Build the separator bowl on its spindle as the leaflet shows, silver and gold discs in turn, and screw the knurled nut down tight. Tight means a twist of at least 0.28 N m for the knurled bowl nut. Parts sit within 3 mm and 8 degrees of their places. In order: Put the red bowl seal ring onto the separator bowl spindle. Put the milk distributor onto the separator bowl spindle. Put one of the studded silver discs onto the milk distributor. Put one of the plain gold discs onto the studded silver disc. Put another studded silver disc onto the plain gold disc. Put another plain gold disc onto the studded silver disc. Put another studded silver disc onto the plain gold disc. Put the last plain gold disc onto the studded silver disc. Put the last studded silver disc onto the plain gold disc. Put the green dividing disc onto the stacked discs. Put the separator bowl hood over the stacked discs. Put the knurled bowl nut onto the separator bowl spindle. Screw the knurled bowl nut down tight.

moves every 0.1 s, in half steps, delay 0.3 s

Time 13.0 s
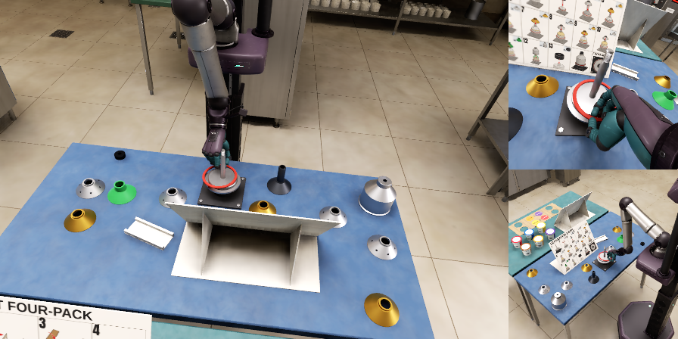C543 R491708470534593484458500409000t517535607i519553608m506544564r490542557l478541552e466578484

R508504506
hold
hold
hold
R500498500
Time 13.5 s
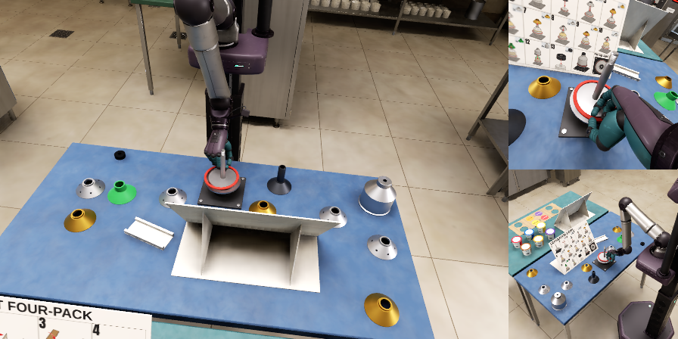C543 R493708470534593484458500409000t518535607i519553608m506544564r490542557l478541552e467578484

R500496497
hold
R503496500
R502500504t501504497i501496497
R502502507
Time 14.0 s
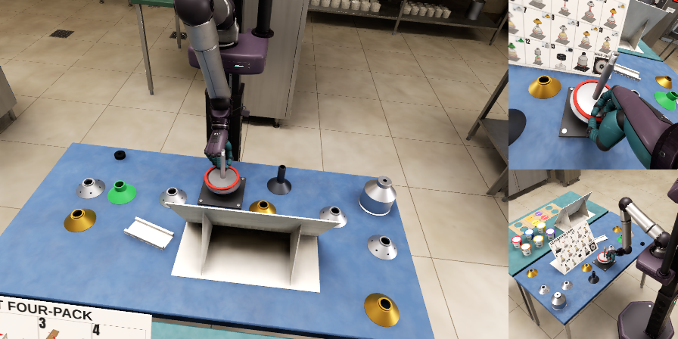C543 R493707470534593484458500409000t518535607i519553608m506544564r490542557l478541552e467578484

hold
R501502506
hold
R499500504
hold
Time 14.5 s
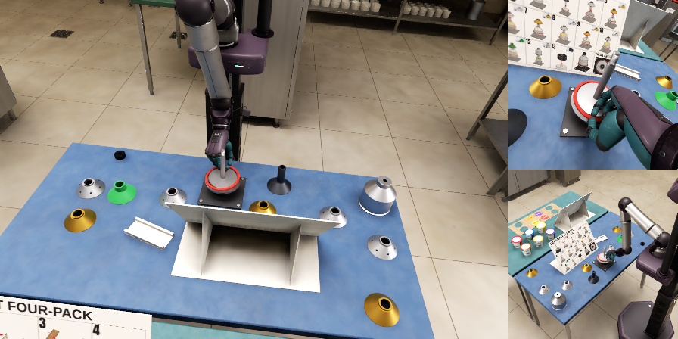C543 R493708470534593484458500409000t518535606i519553608m506544564r490542557l478541552e468578484

Rt500503499i501497499
Rt500501500i500499500
Rt500499500i500501500
Rt500496501i499503500
Rt500494500i499505500
Rt499485501i497520499m500499504r500499504l500499502
Rt499489499i497523499m500500506l501497503
Rt499492500i498521499m500500506l501498504
Ri498512499m500500505r500500502l501499503
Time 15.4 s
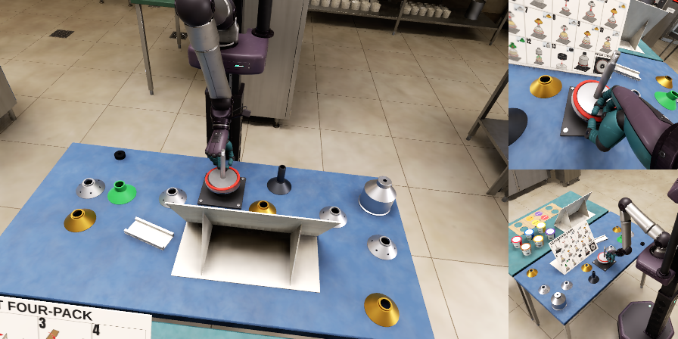C543 R493708470534593484458500409003t518532607i519556607m506544564r490542557l478541552e468578483

Ri499503500m500500504r500500502
Ri500499501r500500502l500500502
Ri500496501r500500502
Ri500496501r500500502l500500502
Ri500495501
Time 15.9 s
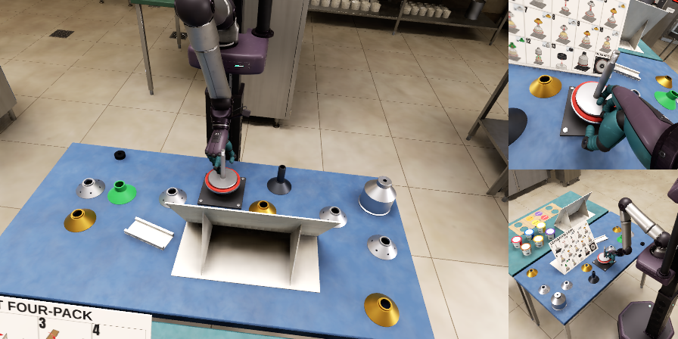C543 R493708470534593484458500409027t517520607i516582606m506544573r490541562l479539557e468578483

Ri500495501r500499501
Ri500496501r500499501
Ri500497501
hold
R499496504
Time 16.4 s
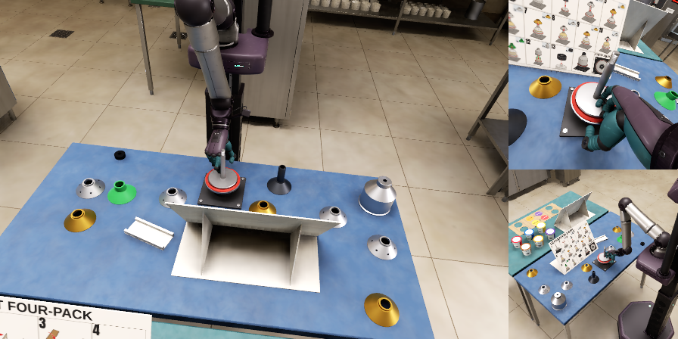C543 R493708470534593484458500409025t517520607i516575607m506544574r490541565l478539559e468578483

R501472508
R501440511
R505404514i500501500
R505382516500498500500
R505374519500492500500
R507378518500486500500
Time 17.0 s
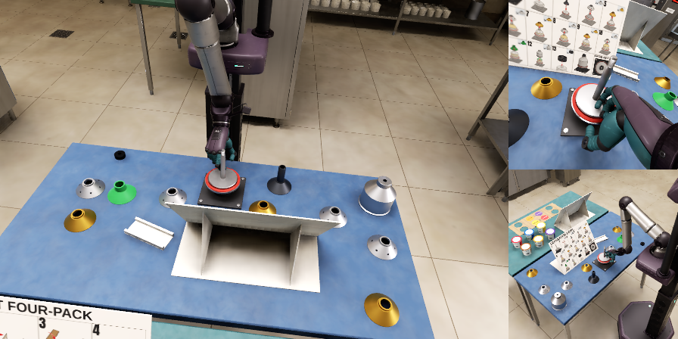C543 R493704471534593484458500409023t517520607i516573608m506544574r490540566l478539559e468574485

R516402515500484500500
R532432507500482500500
R560472498501480498500
R587504489501476498500
R609526483500472500500
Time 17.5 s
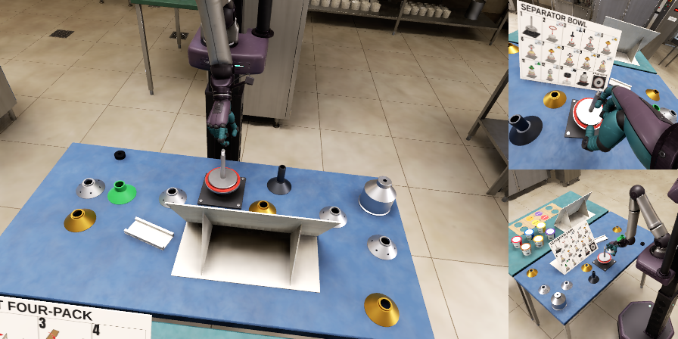C543 R496677474535593487465500406024t517520607i516573608m506544574r490540566l478539559e470543507

R621536480500470500500
R627538479500468500500
R626540481500470500500
R618550485498472499500
R605562485498476499500
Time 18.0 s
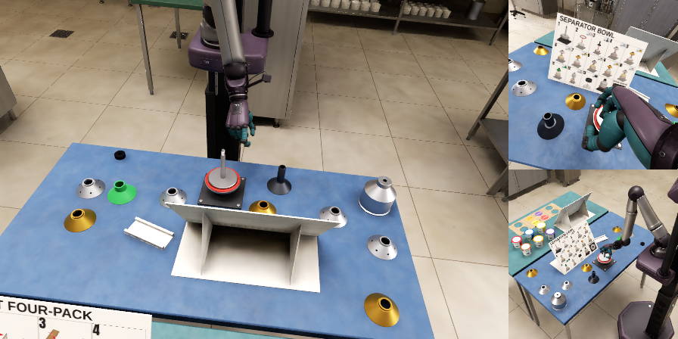C543 R517679471537593494484500401024t517520607i516573608m506544574r490540566l478539559e481548502

R573570490498484499500
R542568494500492500500
R516546499
R504522501
hold
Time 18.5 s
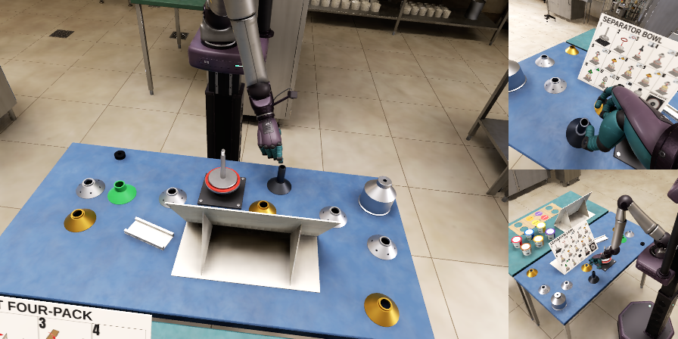C543 R539690468537593501501500400024t517520607i516573608m506544574r490540566l478539559e492560494

hold
hold
R496520502
R496538502
R496548502
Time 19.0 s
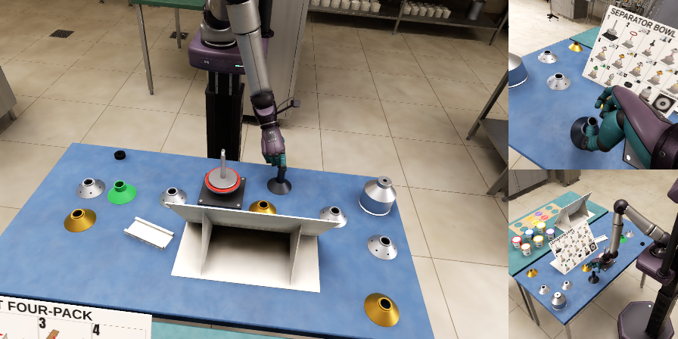C543 R541697468537593501502500400024t517520607i516573608m506544574r490540566l478539559e494566491

R497540500
R497524500
hold
R498502503
hold
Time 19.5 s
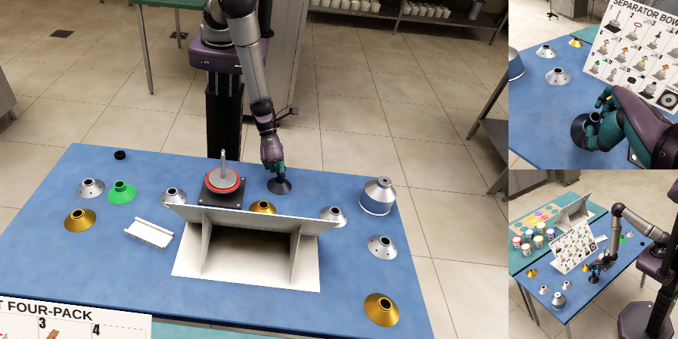C543 R541704467537593501502500400024t517520607i516573608m506544574r490540566l478539559e495573487

Rm500500501
Rt501507500i501494500
Rt501513500i502488500
Ri501488500
Rt500504500i501495500
Rt499495498i500498498
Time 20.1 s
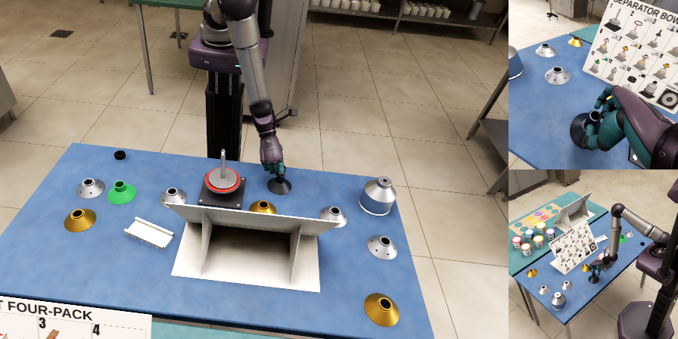C543 R541705467537593501502500400014t518526607i518567608m506544574r490540566l478539559e495574486

Rt499497497i500496497m500500499r500500499l501500499
Rt500501498i501494497m500500497r500500497l501500497
hold
R498494503t500505499i501494498m500500497r500500497l501500497
R499478502t500503499i501495499m500500497r500500497
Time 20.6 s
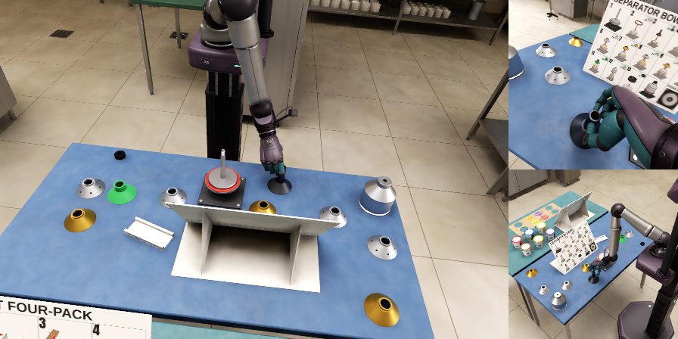C543 R541705467537593501502500400013t517525606i518562607m506544573r490540564l479539558e495574486

R496456499t500501499i501496499m500500497l500501498
R488424499498502499500m500500497r500501498
R474398498498508499500i501495497m500500497r500501498l500501499
R455384496500514500500t500502499i500494497m500500497r500501498l500501498
R438384492500522500500t500504499i500494498r500501498
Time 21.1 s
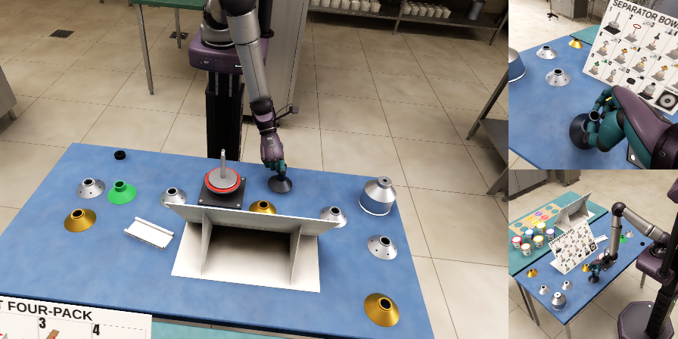C543 R541701467537593501502500400012t517527607i518563609m506544568r490540561l479539554e494571488

R425392490500526500500t500505499i500496499m500501498r500501498l500501498
R416398488501530498500t500503501i499503502m500500509r500499508l500498507
R410400486501530498500t500502501i499503502
R414406487500528500500t501501500i500501501r500499506l501499505
R443436492500520500500i500500501l500500502
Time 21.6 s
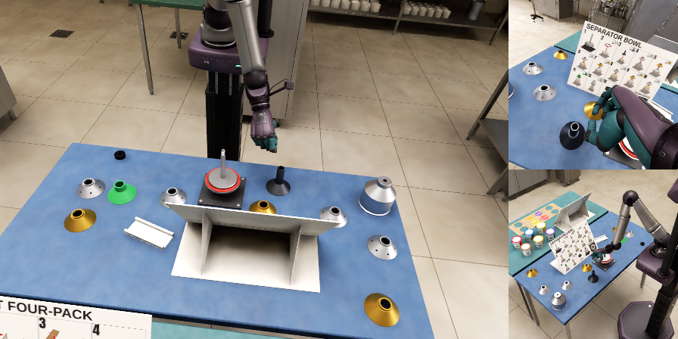C543 R529677465537593495489500401003t517531605i519556606m506544565r490542558l478541552e488549502

Rt500502500i500501500
hold
hold
hold
hold
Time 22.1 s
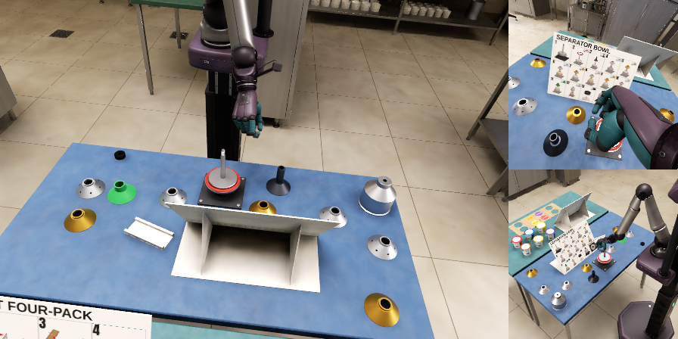C543 R516663463536593490473500404003t518533606i518559608m507544574r490540566l478539560e482534519

R515516507500496500500t499489500i498511500
R534536508500492500500t499486500i498514500
R555558510500484500500
R570570511500478500500
R576578513500472500500
R576584513498470499500
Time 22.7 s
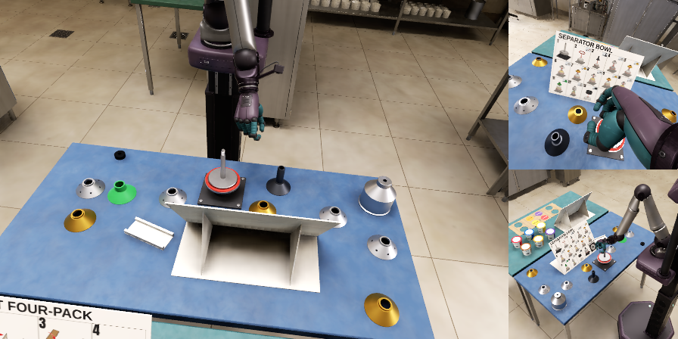C543 R520667463536593491476500403019t517523606i517571608m506544574r490540566l478539560e484538513

R566588513498472499500
R553592510498476499500
R534584508500482500500
R518570506500488500500
R506542505
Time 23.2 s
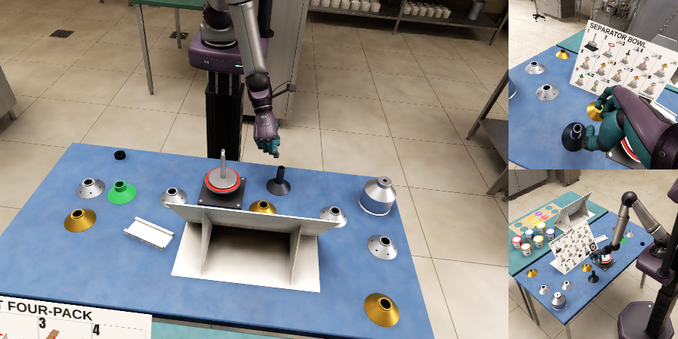C543 R535683465537593498494500400023t517520606i516574608m506544574r490540566l478539560e489552499

R499520504
hold
hold
hold
R499498502
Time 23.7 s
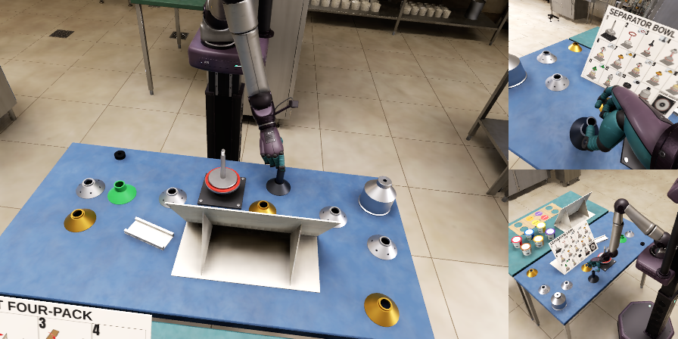C543 R540696466537593501503500400023t517520606i516574608m506544574r490540566l478539560e492566490

hold
R499508502
R499528502
R499542502
R497544500
R497532500
R496518502
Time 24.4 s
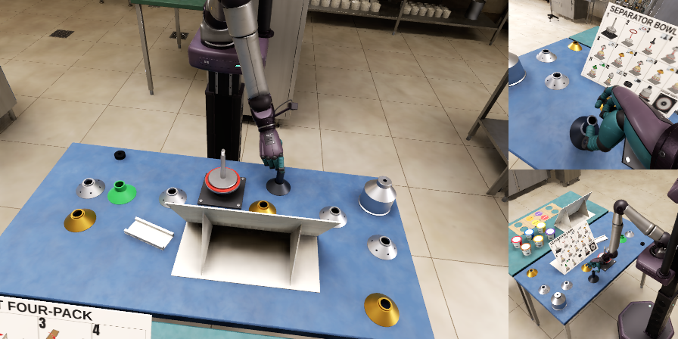C543 R540699466537593501503500400023t517520606i516574608m506544574r490540566l478539560e492567489

R498506503
hold
hold
Rt501512500i502488500
hold
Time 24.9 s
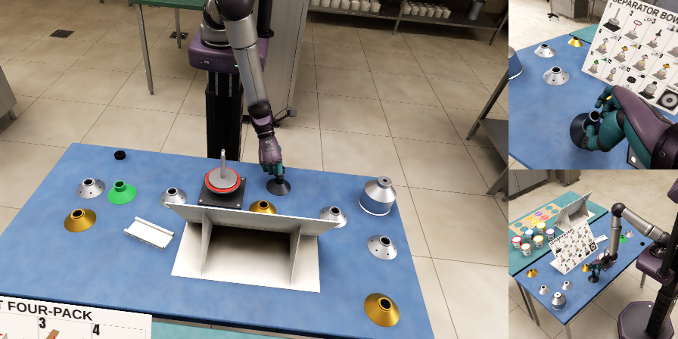C543 R540705466538593501503500400023t517520606i516574608m506544574r490540566l478539560e493574486

Ri501489500
Rt500495499i500499499
Rt499497499i500497498m500500499r500500499l501501499
Rt500500498i501495497m500500497r500500497l501500497
Rt500503498i501495497l501500497
Rt500501500i500498499m500500497r500500497l501500497
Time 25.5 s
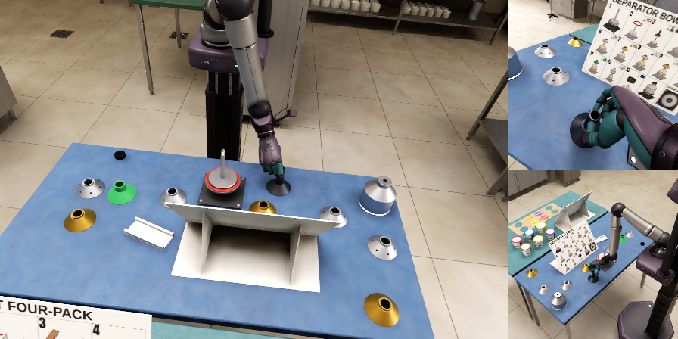C543 R540705466538593501503500400012t517527607i518565609m507544574r490540566l478539560e493574486

R498488503t501503500i501495499m500500497r500500497l501501497
R498468503m500500497r500500497
R492440501498502499500t500504499i501494498m500500497r500500497l500500498
R483412499500506500500t500504498i501493497m500500497r500501497l500500498
R467394497500512500500t500505498i500494498m500500497l500500498
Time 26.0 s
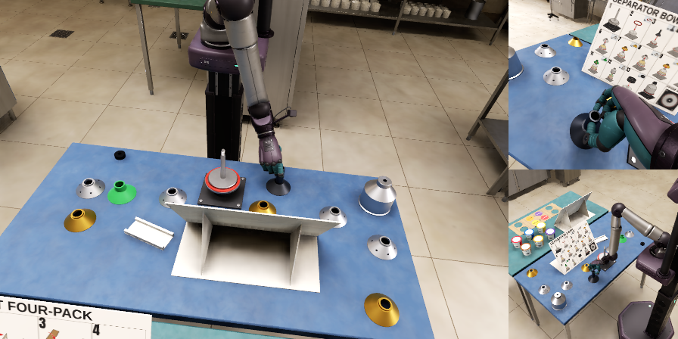C543 R540705466538593501503500400012t517526606i518563608m507544570r490540562l479539556e493574486

R451386495500518500500t501505499i501496499m500500497l500501498
R441396495500520500500t500503501i499503502m500499509r499500508l500499507
R455430496500516500500t500500501i499503502m500499509l500499507
R476468499t500501501i499504502m500498505r500500506
R493492500m500501502
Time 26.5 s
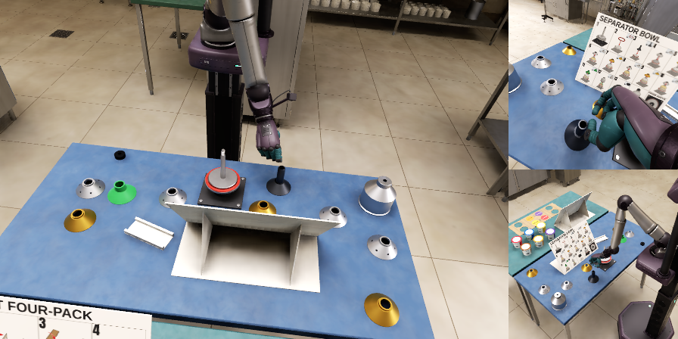C543 R535687465537593499497500400002t518533605i519555605m507544565r491541558l479540552e489556496

hold
R500500503t500495500i499505500
R515512507500496500500t499486501i498514500
R534532511500492500500
R550556511500486500500t499491502
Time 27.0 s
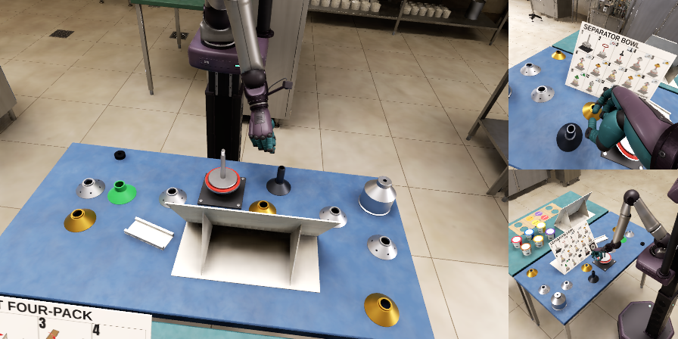C543 R530678464537593496490500401002t518534606i518559608m507543573r490540566l479539559e486548503

R553574510500482500500t500497500
R538578509498484499500t500499499
R521572509498488499500
R508548506
R500522503500496500500
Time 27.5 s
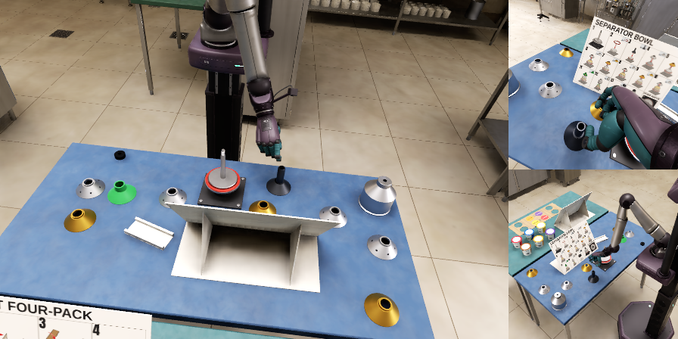C543 R537687466537593499497500400023t517520608i516573608m507544574r490540566l479539559e491556497

hold
R499500502
hold
R499500502
R499516502
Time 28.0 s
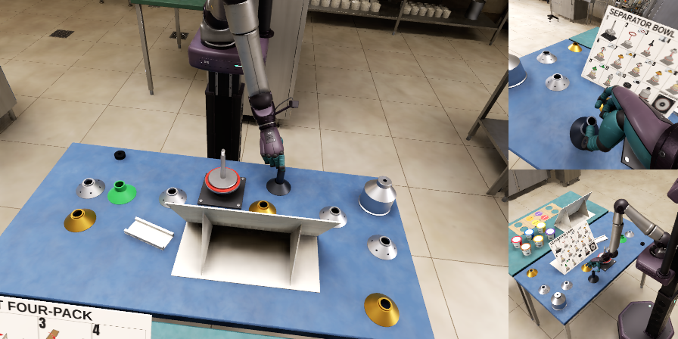C543 R540696467537593501503500400023t517520606i516573608m507544574r490540566l479539559e493566490

R496534502
R497546500
R497542500
R499526502
R498512503
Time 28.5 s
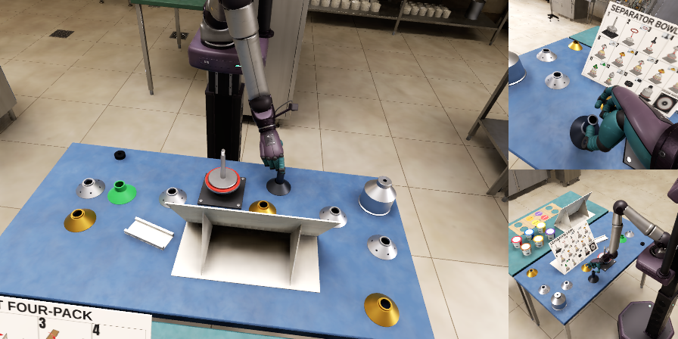C543 R540700466537593501503500400023t517520606i516573608m507544574r490540566l479539559e493568489

hold
Rm499500501
hold
Rt500505500i501495500
Rt501512500i502488500
Ri502488500
Rt500508500i500495500
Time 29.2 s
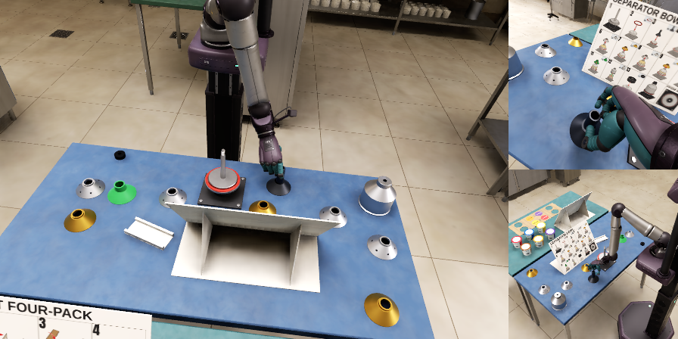C543 R540705466537593501503500400023t517520606i516573608m506544574r490540566l479539559e493574486

Rt499495499
Rt499497498i500496497m500500498r500500499l500500499
Rt500500498i501494497m501500497r500500497l501500497
Rt500503499i501494497m501500497
R498496503t501505499i501494498m500500497r500500497l501501497
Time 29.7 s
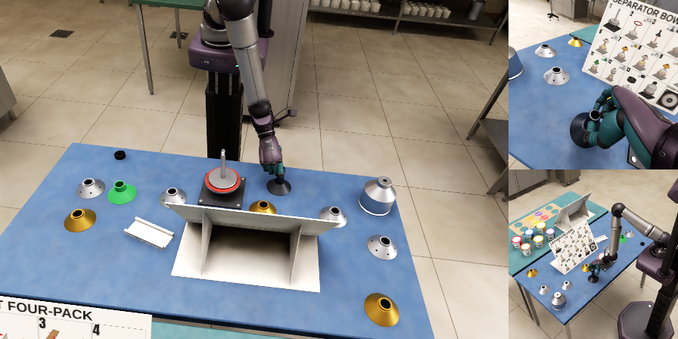C543 R540705466537593501503500400011t517528607i517565609m506543574r490540566l479539559e493574486

R498480503t501505499i501493498m500500497r500500497
R496458502m500500497r500500497l500500498
R490426500498504499500m500500497r500500497l500500498
R477400500500508500500t500504497i502492496m500500497l500500498
R460386497500514500500m500500497r500501497l500501498
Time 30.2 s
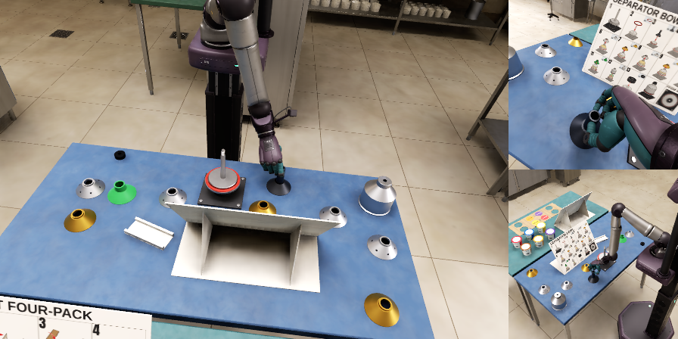C543 R540704466537593501503500400011t517527607i518563608m506544570r490540561l479540555e493574486

R442384493500520500500
R426388491500526500500i501492496m500501498l500501499
R417392489500530500500m500501498r499501499l500501499
R413396489500530500500
R410398489500532500500
